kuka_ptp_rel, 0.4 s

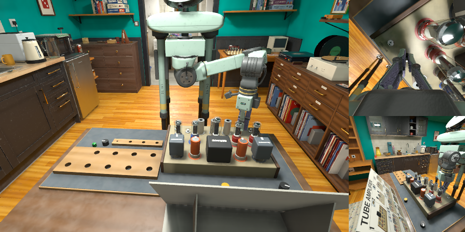R joints -99 102 77 122 73 94 97, 546 233 104, 1 1 -100, 85 -53 1, 5. Torso joints 612. Base. Camera 1203 -13 514, -88 -4 -48, -4 100 -2

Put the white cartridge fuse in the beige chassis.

GRIP(18.0)
